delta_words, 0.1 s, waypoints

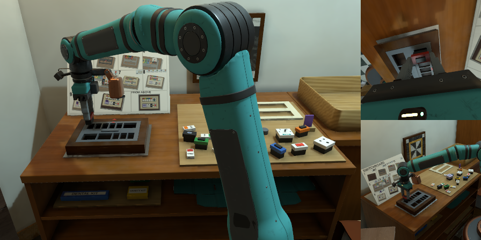R -324 447 932, 0 100 0, -3 0 100, 44. Camera 1318, 0 46 89, 100 1 0

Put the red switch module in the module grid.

R right 1 down 9 tipaway 0 close 10
